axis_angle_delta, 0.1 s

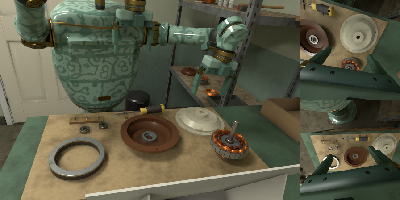R 344 59 284, 0 0 -100, 0 100 0, 110. L 513 291 170, -5 -11 -99, 15 98 -11, 110. Base. Camera 997 -196 471, -77 41 -48, 42 90 9

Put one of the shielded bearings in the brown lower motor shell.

right position: 0.0 0.0 0.0; rotation: 0.65 -0.75 0.13 0.1
left position: 1.1 -1.4 0.8; rotation: 0.92 -0.34 -0.20 5.1
base: 0.0 0.0 0.0
